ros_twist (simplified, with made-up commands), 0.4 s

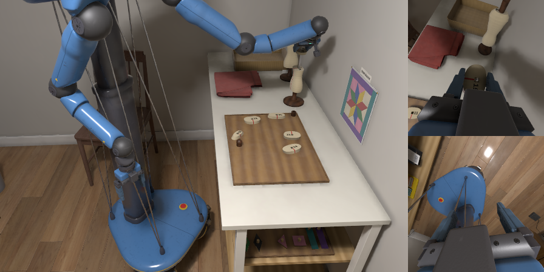R 92 -216 732, 0 0 -100, -27 -96 0, 94. L 499 667 1101, -40 59 -70, 83 56 0, 49. Base. Camera 835 -899 1683, -40 71 -58, 88 48 -3

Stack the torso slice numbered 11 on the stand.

right_twist: {linear: {x: 0.000, y: 0.000, z: 0.000}, angular: {x: 0.00, y: 0.00, z: 0.00}}
right_gripper: {position: 0.094}
left_twist: {linear: {x: -0.001, y: -0.001, z: -0.114}, angular: {x: 0.01, y: -0.02, z: 0.00}}
left_gripper: {position: 0.048}
cmd_vel: {linear: {x: 0.000, y: 0.000}, angular: {z: 0.000}}
